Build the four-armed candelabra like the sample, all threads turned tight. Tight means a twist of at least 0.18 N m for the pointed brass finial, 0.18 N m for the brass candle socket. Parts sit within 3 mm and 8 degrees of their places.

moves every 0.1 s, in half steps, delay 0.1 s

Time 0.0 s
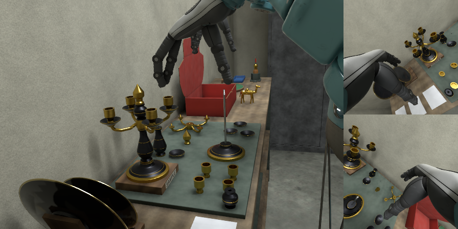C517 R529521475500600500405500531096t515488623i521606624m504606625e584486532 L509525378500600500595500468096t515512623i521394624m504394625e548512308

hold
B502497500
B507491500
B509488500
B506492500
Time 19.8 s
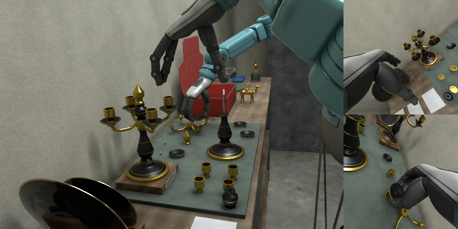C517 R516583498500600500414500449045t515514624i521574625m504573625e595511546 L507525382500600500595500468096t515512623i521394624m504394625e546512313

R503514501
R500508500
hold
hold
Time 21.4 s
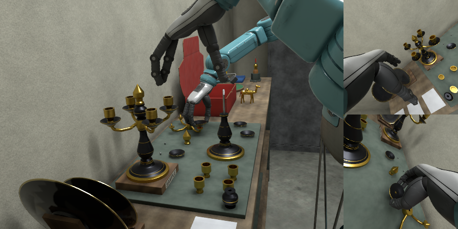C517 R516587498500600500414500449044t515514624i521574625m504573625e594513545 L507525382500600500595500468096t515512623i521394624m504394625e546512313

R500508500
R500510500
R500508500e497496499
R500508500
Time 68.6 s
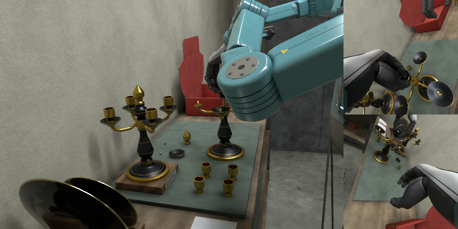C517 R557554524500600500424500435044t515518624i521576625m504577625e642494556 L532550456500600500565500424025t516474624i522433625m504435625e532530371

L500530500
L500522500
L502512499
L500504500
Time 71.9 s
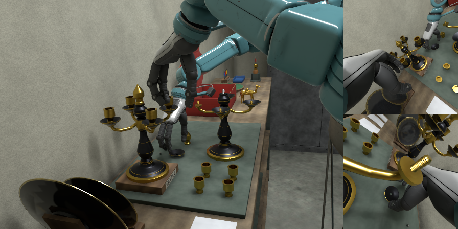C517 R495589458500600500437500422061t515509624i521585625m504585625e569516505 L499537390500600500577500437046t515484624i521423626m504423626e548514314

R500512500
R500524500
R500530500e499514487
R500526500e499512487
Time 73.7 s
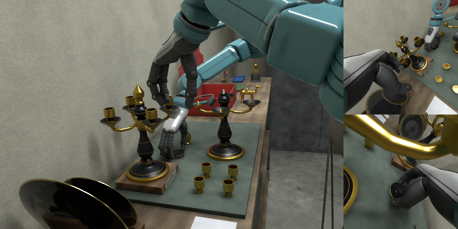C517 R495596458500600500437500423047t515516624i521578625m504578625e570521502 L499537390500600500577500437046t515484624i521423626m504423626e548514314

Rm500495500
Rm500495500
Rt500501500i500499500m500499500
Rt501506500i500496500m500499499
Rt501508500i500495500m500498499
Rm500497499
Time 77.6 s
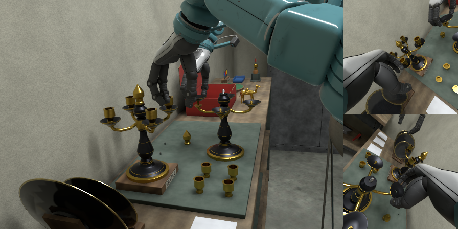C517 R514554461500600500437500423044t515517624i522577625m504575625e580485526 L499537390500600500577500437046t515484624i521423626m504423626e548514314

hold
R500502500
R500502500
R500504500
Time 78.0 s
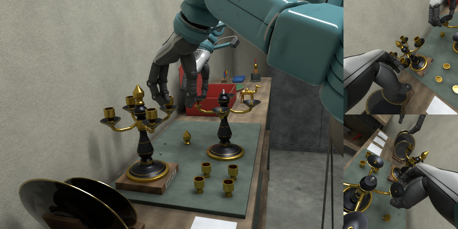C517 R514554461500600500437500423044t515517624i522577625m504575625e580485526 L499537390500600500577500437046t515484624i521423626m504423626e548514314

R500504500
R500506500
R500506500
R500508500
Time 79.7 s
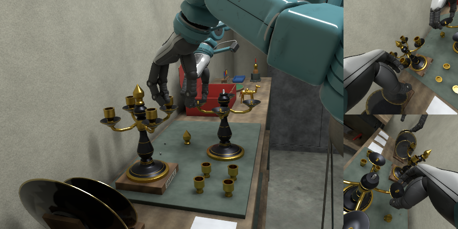C517 R514557462500600500437500422049t515515624i522579625m504578626e580487526 L499537390500600500577500437046t515484624i521423626m504423626e548514314

R481516529500496500500t500495500i500505500m500506500
R473546541500488500500e494550502
R470554550500484500500
R472544549500482500500i499501500
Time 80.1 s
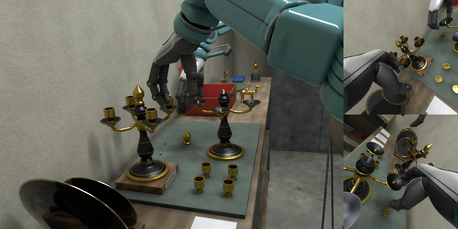C517 R509563469500600500443500418058t515510624i522584625m504583626e579496527 L499537390500600500577500437046t515484624i521423626m504423626e548514314

R477532547500484500500
R481524540500486500500
R484516532
R490512523
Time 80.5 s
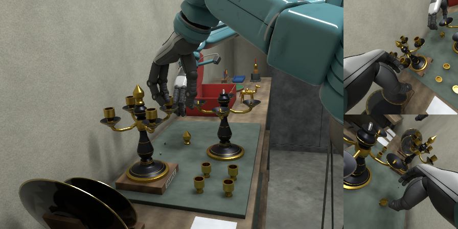C517 R505569478500600499451500413059t515510624i521584625m504583626e578504526 L499537390500600500577500437046t515484624i521423626m504423626e548514314

R494506513
hold
hold
hold
Rt500499500i500501500
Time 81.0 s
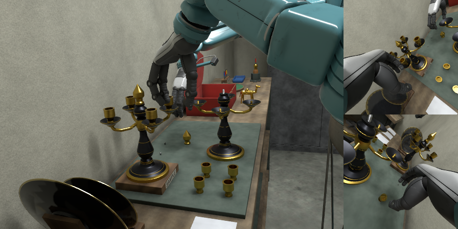C517 R504570480500600500451500413059t515510624i521584625m504583626e578505525 L499537390500600500577500437046t515484624i521423626m504423626e548514314

Rt500495501i499506501m500489496
Rt500487501i497514501m500470480
Rt500482499i495515499m501464462
Rt501484498i496514498m502475460
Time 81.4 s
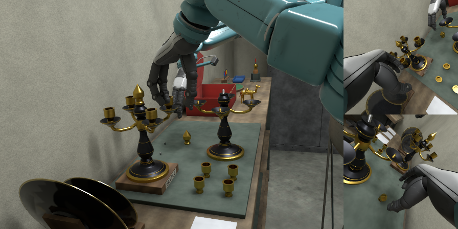C517 R504570480500600500451500413063t515497625i518597626m505553604e578505525 L499537390500600500577500437046t515484624i521423626m504423626e548514314

hold
Rt500496499
Rm500499494
Rm500500495
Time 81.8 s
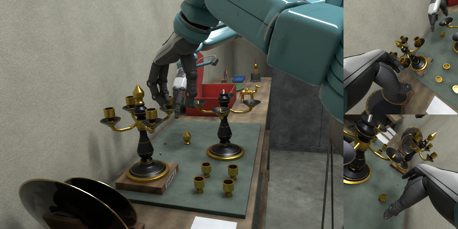C517 R504570480500600500451500413072t515488623i516605624m506543578e578505525 L499537390500600500577500437046t515484624i521423626m504423626e548514314

R500510500t500505502i499488502
R500528500t500511502i499483502
R500540500t500511501i500484501
R500542500t500512500i500489500
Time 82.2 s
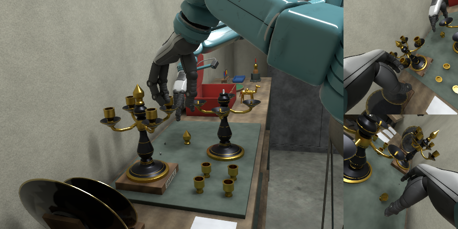C517 R504574480500600500451500413054t515497625i515589626m506544574e578508524 L499537390500600500577500437046t515484624i521423626m504423626e548514314

R500536500t500509500i500489500
R500528500t500510500i500490500
R500518500t500511500i500495500e499504496
R500508500t500510500i500497500
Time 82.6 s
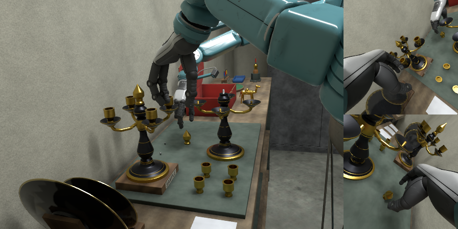C517 R504580480500600500451500413038t515508625i515578626m506544574e578511523 L499537390500600500577500437046t515484624i521423626m504423626e548514314

Rt500498500i500498500
Rt500501499i501493499m500500498
Rt500502500i500499500m501500500
R500506500t500504500m500500501 Lt500494500i500505500m500505500
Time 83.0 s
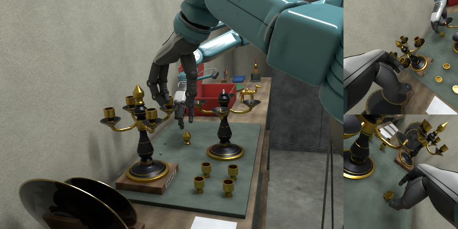C517 R504581480500600500451500413031t515512624i516574625m506544573e577511523 L499537390500600500577500437046t515484624i521423626m504423626e548515314

R500518500t500502500i500501500m500500501
R500530500t500503500i500501500 Lt500494500i500506500m500505500
R500534500 Lt500495500i500506500m500506500
R500534500 Lt500496500i500506500m500505500
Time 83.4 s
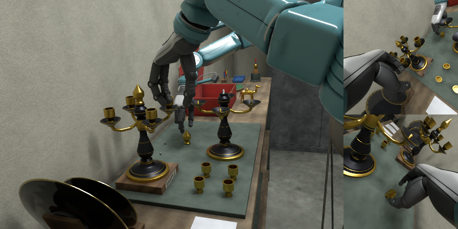C517 R504585480500600500451500413028t516516625i516575625m506543574e577513522 L499537390500600500577500437034t515478624i521429626m504428626e548515314

R500530500 Lt500496500i500506500m500506500
R502526499 Lt500496500i500506500m500506500
R500520500 Lt500496500i500506500m500506500
R500514500 Lt500495500i500506500m500506500
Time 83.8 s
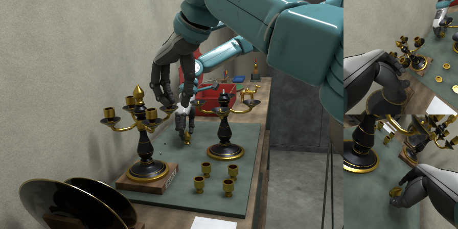C517 R504592480500600500451500413027t516517625i515576625m506543574e577519520 L499537390500600500577500437020t515472625i521437626m504437626e548515314

Lt500495500i500506500m500506500
Lt500495500i500506500m500506500
Lt500495500i500506500m500506500
Lt499495500i500507500m500506500
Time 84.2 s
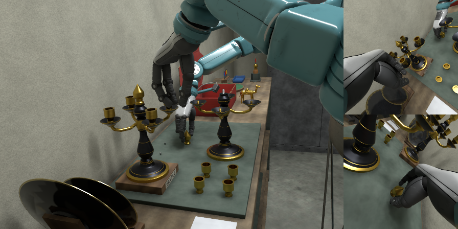C517 R504592480500600500451500413027t516517625i515576625m506543574e577519519 L499537390500600500577500437007t516466625i521444626m504444626e548515314

Lt499495500m500505500
Rt500504500i500496500 Lt500495500
Rt500505500i500495500 Lt500494499m500502499
Rt500505500i500495500 Lt500498499i500502499
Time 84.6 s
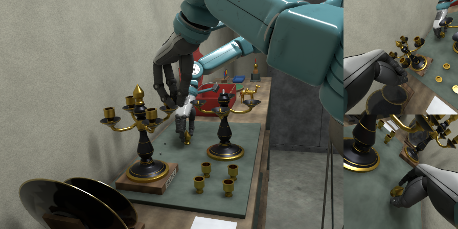C517 R504592480500600500451500413023t516520625i516573625m506543574e577519519 L499537390500600500577500437000t515461625i521449626m504449626e548515314

Rt499505500i499495500 Lt501493498i500505498m500503499
Rt499505500i499495500 Lt501489496i499508496m500504498
Rt500505500i500495500 Lt501496499i500503499m500501500
Rt500505500i500494500
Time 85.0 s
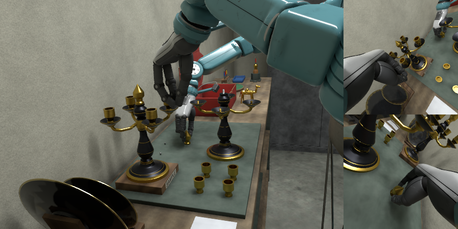C517 R504592480500600500451500413015t515526625i515567626m506543574e577519519 L499537390500600500577500437000t515459624i521450625m504451625e548515314

Rt500505500i500494500 Lt501498499
Rt500505499i501495499
Rt501512496i502489496m500500497
Rt502518494i503483494
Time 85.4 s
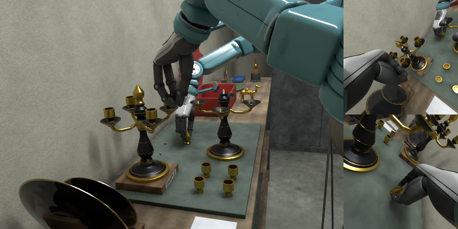C517 R504592480500600500451500413012t515528625i515565626m506544574e577519519 L499537390500600500577500437000t515460624i521450625m504451625e548515314

Rt502518494i503482494m500500497
Rt502518494i503482494m500500497 L504504505
R500498500t501518495m500500497 L517518515
R500490500m500500497 L530534527505504502500
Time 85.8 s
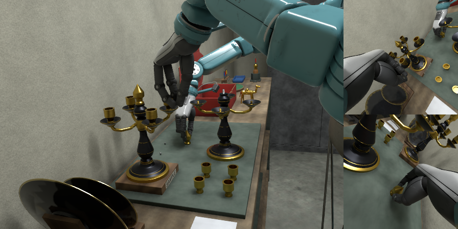C517 R504592480500600500451500413011t515529624i516565625m506544569e577519519 L501539392500600500577500437000t515460624i521450625m504451625e548515314

R500472500m500500497 L545550538512512510500
R500450500501496502500e499464515 L556562545521518515500
R500426500501484502500t502518495m500500497e495456510 L562568549526520518500
R500412500500474500500e492458501 L564570550526522518500
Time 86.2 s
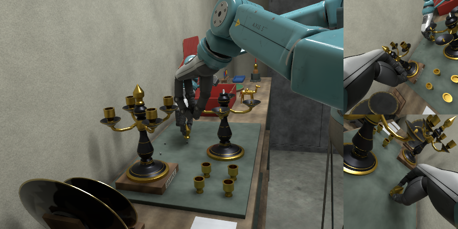C517 R504583480499600500455500410011t515529624i516565625m506544566e577513522 L511551402491599514569516430000t515460624i521450625m504451625e555520309

R500408500499466498500m500500497e488462492 L565570552526524518500
R501410497499462498500e485462482 L563570553527524520500
R507410495500462500500e482460481 L561570552527522520500
R514410492500462500500m500501499e487458483 L562568551526522518500
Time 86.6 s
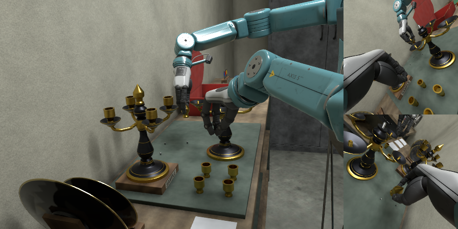C517 R505563479500600500480500402011t515529624i516565625m506544563e574504519 L524566413482592534553539424000t515460624i521450625m504451625e564529308

R527418485500462500500 L559566548524522517500
R540430476500460500500 L553562544524520517500
R557448465502460499500 L546554540521518515500
R567464457501462497500 L542548535518516512500
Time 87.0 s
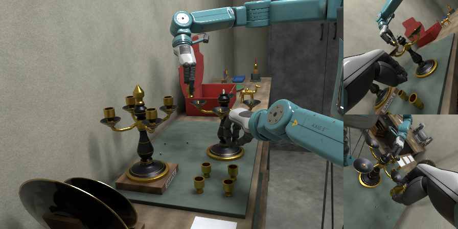C517 R511549476499600500506500400011t515529624i516565625m506545563e574499519 L535577423478583551538555426000t515460624i521450625m504451625e571540310

R567468451499462498500e505480509 L535540529514512509500
R560464449499464498500e499474498 L527532526509508507500
R552464450499466498500t503518495 L516518526504504505500
R545464455500470500500 L507510529
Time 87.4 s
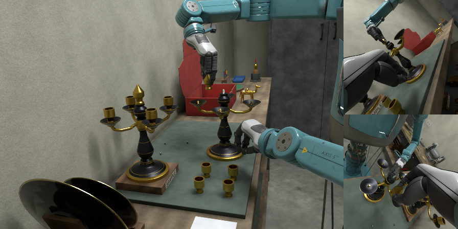C517 R526541464500600500535500406011t515529624i516565625m506545563e575493520 L542585430477577560528564428000t515460624i521450625m504451625e580551316

R535470463500474500500 L494514539i500502499
R526474468499480498500 L486518546
R520480475499486498500 L483518545
R515486483500490500500 L484516541i499503499
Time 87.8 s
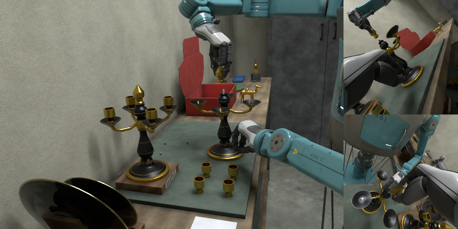C517 R532535457500600500549500413011t516529624i516565625m506545563e573491518 L540588439477577560527564428000t515460624i522450625m504451625e576557324

R510492492 L487514533
L490510525
L494506517
L495504510
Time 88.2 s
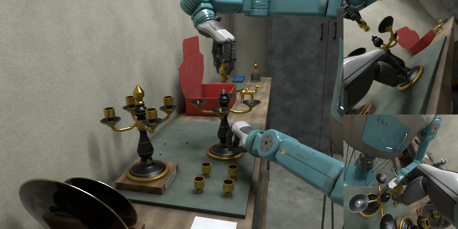C517 R533535456500600500552500414011t516529624i516565625m506545563e573490517 L537591445477577560527564428000t515460624i521450625m504451625e574559329

L498502505
Li500502499
hold
hold
R498510501496500500500
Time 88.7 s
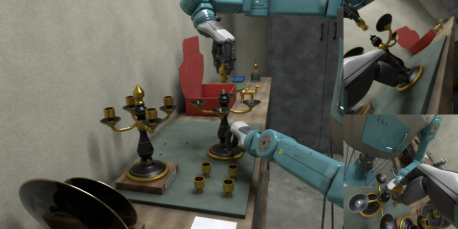C517 R533535456500600500551500414011t516529624i516565625m506545563e573490517 L537591446477577560527564428000t515460624i521449625m504451625e574560331

R496520501494500500500
R496524501494500500500e505514509
R498520501494500500500e502508506 Li500503499
R500516500
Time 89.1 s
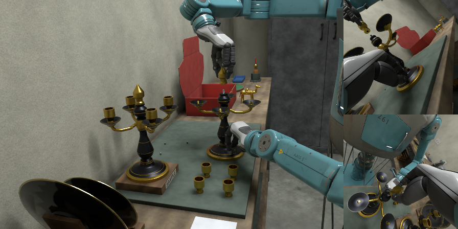C517 R533539456500600496551497414011t516529624i516565625m506545563e574493518 L537591446477577560527564428000t515460624i521449625m504451625e574560331

R500512500
R500506500 Li499503499
R500502500
hold
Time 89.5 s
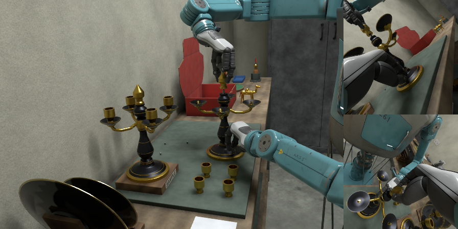C517 R533541456500600495551496414011t516529624i516565625m506545563e574494519 L537591446477577560527564428000t515460624i521450625m504451625e574560331

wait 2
R498500501
R498502501
R499504498
R501506497 Li500502499
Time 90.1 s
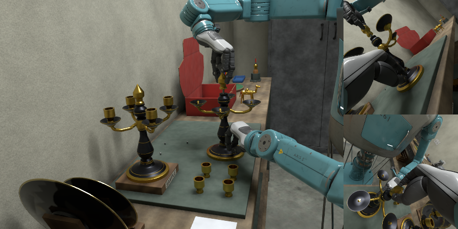C517 R532541456500600495551496414011t516529624i516565625m506545563e574495518 L537591446477577560527564428000t515460624i521449625m504451625e574560331

R500508500
R500508500
R500508500
R500508500
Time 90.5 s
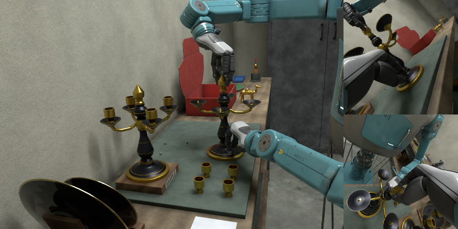C517 R532543456500600495551496414011t516529624i516565625m506545563e573496518 L537591446477577560527564428000t515459624i521449625m504451625e574560331

R500506500 Li500503499
R500504500
R500498500
hold
Li499503499
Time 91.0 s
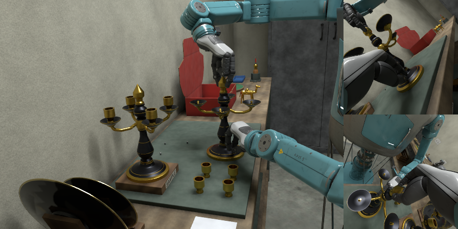C517 R532544456500600495551496414011t516529624i516565625m506545563e573496518 L537591446477577560527564428000t515459624i522449625m504451625e574560331

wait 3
R500498500504500500500
R500498500508508499500t502516495i501483495
R500500500508548499500t502515496i501484495
R498500501504588500500t502514496i501485496e544480564
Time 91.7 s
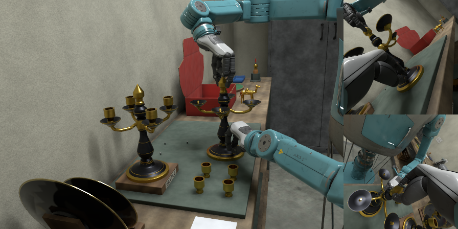C517 R533544456500600498550499413011t516529624i516565625m506545563e573495518 L537591446477577560527564428000t515460624i521449625m504451625e574560331

R499498503500606500500e558462572 Li500502499
R499500503498608501500t501513496i502486496
R500500500498596501500e545426532
R500498500498580501500
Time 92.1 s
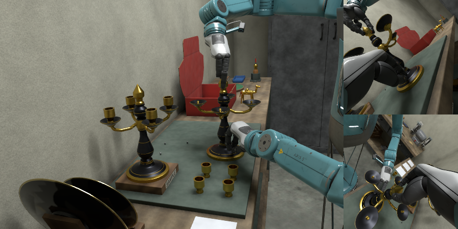C517 R532544456500600501473501404012t517529624i515566626m506545562e585484532 L537591445477577560527564428000t515459624i521449625m504451625e574560331

R500498500498570501500
R500498500500568500500 Li500503499
R503500501499566498500e504452477
R502500499499566498500t499513497e497492493
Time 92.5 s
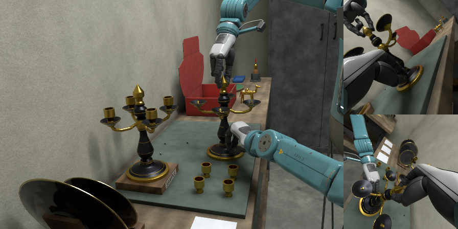C517 R533544456500600501433500425012t517528624i515565625m506545562e588471529 L537591446477577560527564428000t515459624i521449625m504451625e574560331

R500500500500570500500e485528499
R500500500500588500500e470538488
R500498500500606500500
R500498500498614501500
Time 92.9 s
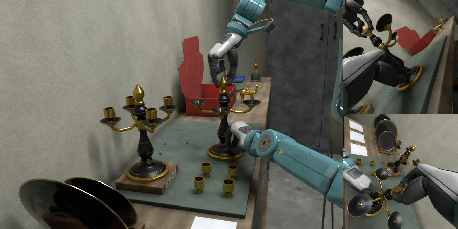C517 R533544456501600501405501470012t516528625i515565625m506545562e585474527 L537591446477577560527564428000t515459624i522449625m504451625e574560331

R500498500500614500500e449486412
R500500500500614500500
R500500500503614501500e457496401
R500498500502614499500e467496403
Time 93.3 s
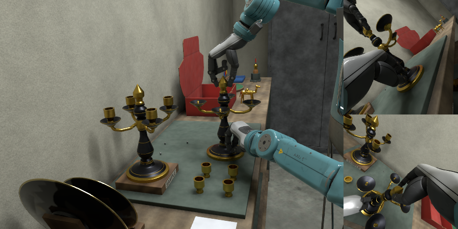C517 R533544456501600499419501559012t515528625i515565625m506545562e572473505 L537591446477577560527564428000t515459624i522449625m504451625e574560331

R500498500500604500500
R502498499500562500500
R502498499500522500500
hold
